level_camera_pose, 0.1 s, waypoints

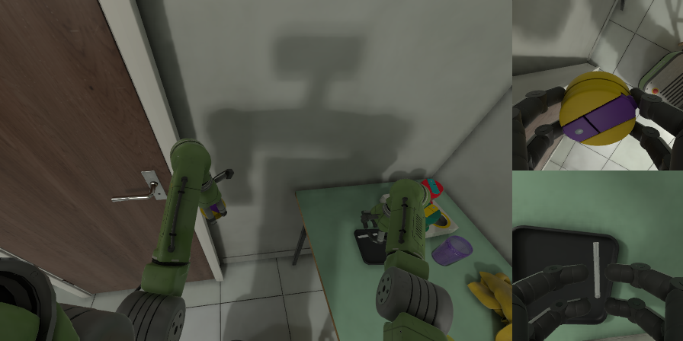R 427 747 395, -1 100 9, -16 -9 98, 13, tips 18 -15 131, 18 14 131, -18 14 130, -18 -15 131. L -137 576 387, 2 98 18, 53 14 -84, 61, tips 19 38 146, 18 -40 146, -18 -37 146, -18 37 146. Base. Camera 801, 0 73 68, 100 0 0
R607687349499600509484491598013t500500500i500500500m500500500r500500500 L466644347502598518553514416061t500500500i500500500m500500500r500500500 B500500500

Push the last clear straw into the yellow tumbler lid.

R607690349498600509484491598013 L466644347501598517552514416047t499463488i503555474m503551477r502448477
